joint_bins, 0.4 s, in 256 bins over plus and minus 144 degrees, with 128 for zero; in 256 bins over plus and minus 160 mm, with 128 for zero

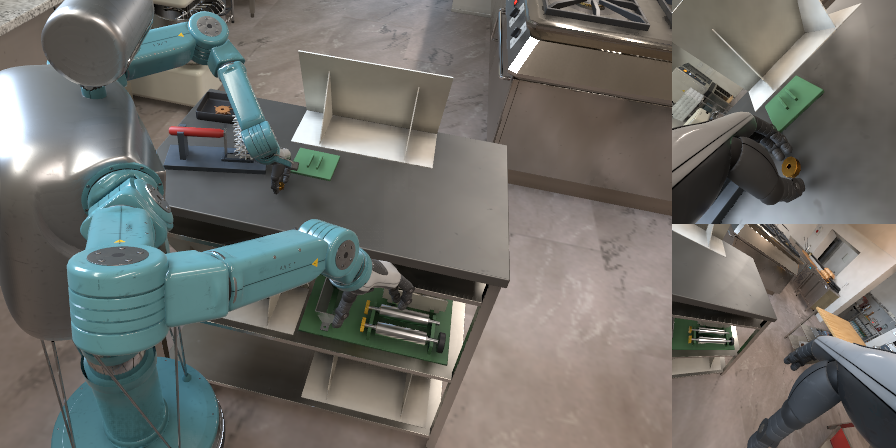R joints 39 120 -39 128 92 -38 27, 386 -442 197, 0 0 -100, 100 0 0, 96, tips 15 -12 123, 21 106 124, 4 106 125. L joints 103 19 -121 107 61 -89 143, 482 143 18, 0 0 -100, -66 -75 0, 37, tips 15 -22 124, 24 -74 125, 6 -73 125. Torso joints 291. Base. Camera 2 -919 904, 40 64 -66, 88 -46 9

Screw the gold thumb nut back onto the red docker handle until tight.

128 128 128 128 128 128 128 255 128 128 128 128 128 128 128 128 128 128 128 128 128 128 128 128 86 128 124 128 128 134 128 128 132 128 128 128 128 128
